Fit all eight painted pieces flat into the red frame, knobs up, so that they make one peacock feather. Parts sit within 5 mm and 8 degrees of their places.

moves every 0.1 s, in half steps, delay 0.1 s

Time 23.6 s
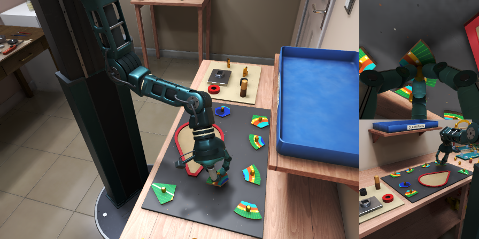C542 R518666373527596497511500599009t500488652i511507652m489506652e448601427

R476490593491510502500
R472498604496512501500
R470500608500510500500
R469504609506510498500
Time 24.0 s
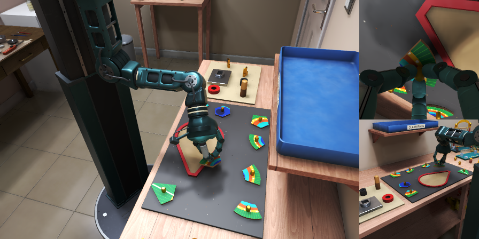C542 R513663391525596489517506598009t500488652i511507652m489506652e438601432

R469504609510510497500
R472504610513510500500
R472502610513508503500
R472502604509508505500
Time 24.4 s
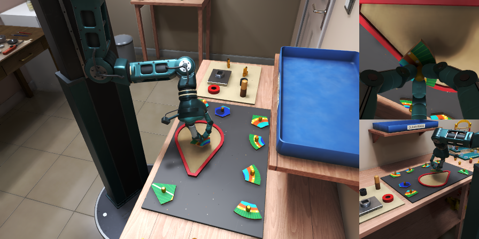C542 R507663413526596492525502597009t500488652i511507652m489506652e430600431

R476502593508508506500
R483514577505508506500
R486526558502506506500
R491530539
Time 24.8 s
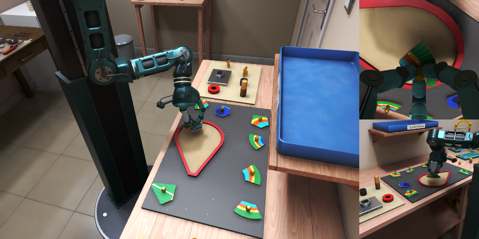C542 R501664432523597494530499595009t500488652i511507652m489506652e432600428

R495528522
R498518510501500502500
hold
hold
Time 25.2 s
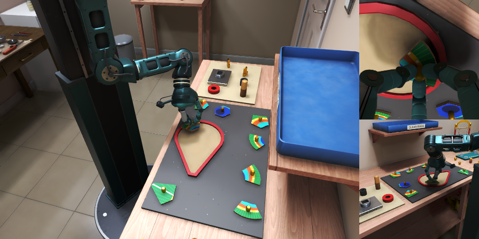C542 R500669437521598494532499595009t500488652i511507652m489506652e435601429

hold
R499504498
R499508498502500499500
R499512498
R498512501
